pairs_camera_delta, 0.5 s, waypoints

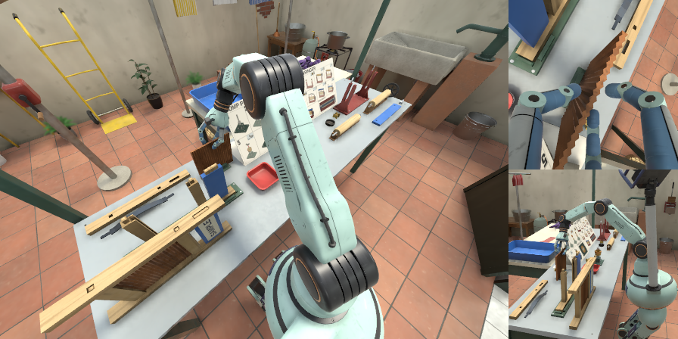R -186 -115 744, -38 79 48, -66 -59 47, 37, tips 0 -26 147, 23 13 146, -23 13 146. Base. Head -41 52. Camera 1520, 0 -62 -79

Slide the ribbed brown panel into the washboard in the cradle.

position x=+0 y=+4 z=+5 rotation rx=+0.1 ry=+0.0 rz=+0.0 grip=-8 thumb thumb_x=+0 thumb_y=+5 thumb_z=+0 index index_x=-4 index_y=-2 index_z=+0 middle middle_x=+4 middle_y=-2 middle_z=+0 | base forward=+0 left=+0 turn_left=+0.0
